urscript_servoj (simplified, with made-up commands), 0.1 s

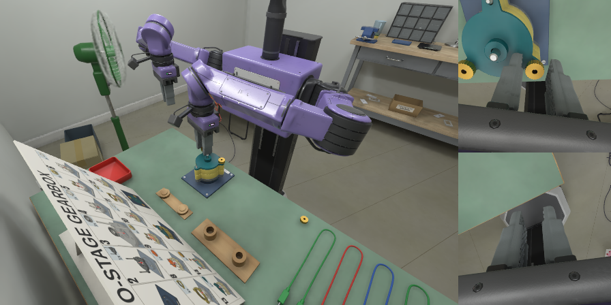R joints 114 58 95 122 -17 -132 -47, 376 -189 152, 0 0 -100, -28 -96 0, 22. L joints 104 28 93 106 -36 -118 -74, 425 38 90, 0 0 -100, -22 -98 0, 29. Torso joints 626. Camera 770 424 501, -59 -49 -64, -66 75 3
right: servoj([1.9882, 1.0134, 1.6635, 2.1351, -0.2931, -2.2967, -0.8275])
right: rq_move(197)
left: servoj([1.8111, 0.4920, 1.6240, 1.8415, -0.6225, -2.0625, -1.2964])
left: rq_move(178)
set_torso([0.626])

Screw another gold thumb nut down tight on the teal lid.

right: servoj([1.9893, 1.0130, 1.6634, 2.1344, -0.2918, -2.2972, -0.8270])
left: servoj([1.9459, 0.4906, 1.4871, 1.8377, -0.6043, -1.9194, -0.7606])
